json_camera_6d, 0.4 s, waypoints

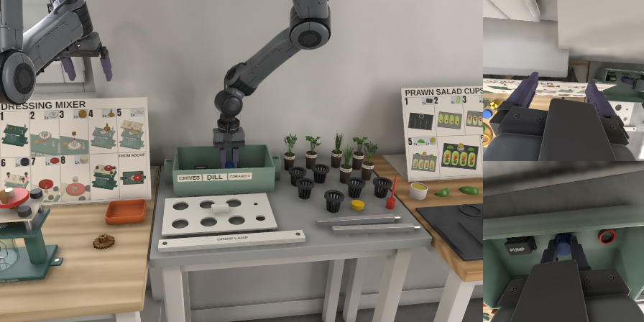R -41 13 1266, -1 89 45, 98 -7 16, 28. L -431 -246 1121, -1 69 72, 100 1 1, 94. Base. Camera 617, 1 -89 -45
{"right": {"position": [-0.041, 0.013, 1.266], "rotation": [-0.178, -0.445, 0.878, 0.984, -0.071, 0.164], "gripper": 0.028}, "left": {"position": [-0.431, -0.246, 1.121], "rotation": [0.002, -0.725, 0.689, 1.000, 0.008, 0.005], "gripper": 0.094}, "base": [0.000, 0.000, 0.000]}

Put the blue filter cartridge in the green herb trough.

{"right": {"position": [-0.041, 0.021, 1.271], "rotation": [-0.178, -0.445, 0.877, 0.984, -0.071, 0.164], "gripper": 0.041}, "left": {"position": [-0.431, -0.246, 1.121], "rotation": [0.003, -0.725, 0.689, 1.000, 0.008, 0.005], "gripper": 0.094}, "base": [0.000, 0.000, 0.000]}
